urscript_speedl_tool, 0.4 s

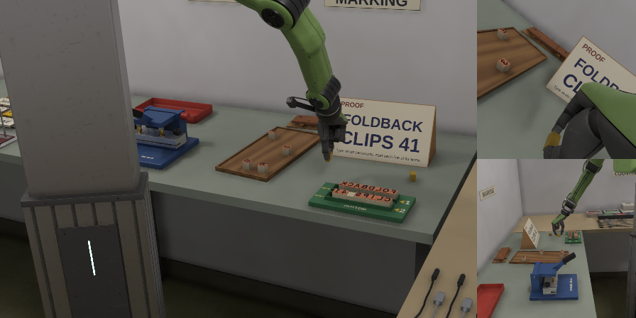R 189 730 1653, -3 100 -4, 40 5 92, 9, tips 15 29 124, 15 61 126, 7 45 63, -10 42 56. Base. Camera 813, -3 41 91, 100 6 0

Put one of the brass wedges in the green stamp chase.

speedl(in_tool([0.000, 0.000, 0.000, 0.00, 0.00, 0.00]), a=5)
rq_move(255)
set_thumb([0.000, 0.000, 0.000])
set_index([0.000, 0.000, 0.000])
set_middle([0.000, 0.000, 0.000])
set_ring([0.000, 0.000, 0.000])
set_base([0.000, 0.000, -0.078])
